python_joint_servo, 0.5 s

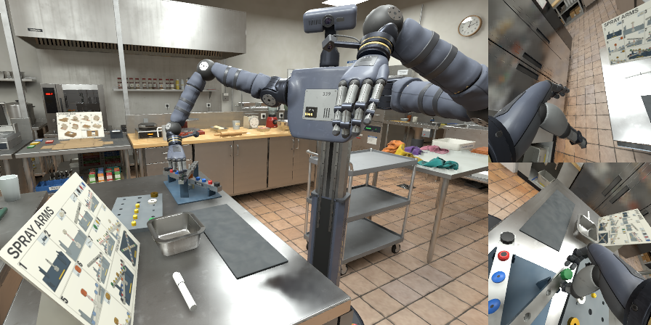R joints -39 116 -26 88 18 43 47, 363 -516 1029, 0 0 -100, 55 83 0, 30, tips 15 24 125, 24 70 126, 6 69 126, -10 40 66, -21 39 59. L joints 81 49 -53 107 63 -97 47, 564 237 1328, 0 0 -100, -100 0 0, 96, tips 15 12 123, 21 -106 124, 4 -106 125, -13 -107 122, -28 -104 102. Torso joints 891. Base. Camera 1100 383 1392, -77 -58 -26, -60 80 1
right.servo_j([-0.688, 2.028, -0.455, 1.544, 0.312, 0.747, 0.812])
right.gripper.move(0.030)
right.move_thumb(0.015, 0.024, 0.125)
right.move_index(0.024, 0.070, 0.126)
right.move_middle(0.006, 0.069, 0.126)
right.move_ring(-0.010, 0.040, 0.066)
right.move_little(-0.021, 0.039, 0.059)
left.servo_j([1.410, 0.863, -0.929, 1.874, 1.095, -1.688, 0.817])
left.gripper.move(0.096)
left.move_thumb(0.015, 0.012, 0.123)
left.move_index(0.021, -0.106, 0.124)
left.move_middle(0.004, -0.106, 0.125)
left.move_ring(-0.013, -0.107, 0.122)
left.move_little(-0.028, -0.104, 0.102)
torso.move(0.891)
base.move(0.000, 0.000, 0.000)

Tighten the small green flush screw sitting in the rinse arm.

right.servo_j([-0.894, 2.063, -0.259, 1.383, 0.110, 1.003, 0.691])
right.move_thumb(0.014, 0.024, 0.125)
right.move_middle(0.006, 0.070, 0.126)
right.move_ring(-0.010, 0.040, 0.065)
right.move_little(-0.021, 0.039, 0.060)
left.servo_j([1.411, 0.863, -0.929, 1.875, 1.095, -1.689, 0.818])
